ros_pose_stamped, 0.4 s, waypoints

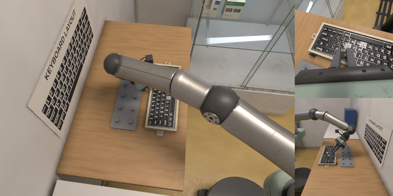R 548 -393 901, -62 -27 -74, -39 92 0, 15. Base. Camera 514 108 1652, 7 -49 -87, -99 -13 -1
pose: {position: {x: 0.5475, y: -0.3927, z: 0.9010}, orientation: {x: 0.187, y: -0.914, z: 0.073, w: 0.351}}
gripper: {position: 0.0147}
base: {forward: 0.0000, left: 0.0000, turn_left: 0.000}

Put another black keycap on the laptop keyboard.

pose: {position: {x: 0.5204, y: -0.3936, z: 0.8950}, orientation: {x: 0.050, y: -0.932, z: 0.021, w: 0.358}}
gripper: {position: 0.0000}
base: {forward: -0.0002, left: 0.0000, turn_left: 0.000}
